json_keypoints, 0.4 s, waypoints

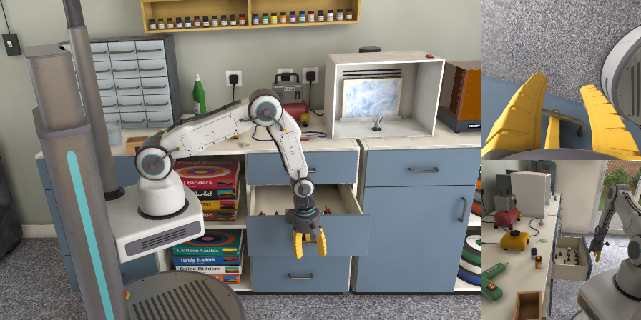R 459 -202 208, 10 -5 -99, -99 3 -10, 63. Camera -202 -1026 987, 42 82 -40, 88 -48 -5
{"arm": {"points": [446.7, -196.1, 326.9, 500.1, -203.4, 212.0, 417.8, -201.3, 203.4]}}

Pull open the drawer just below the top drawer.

{"arm": {"points": [421.5, -253.6, 330.5, 463.2, -255.7, 211.1, 383.5, -253.3, 209.9]}}
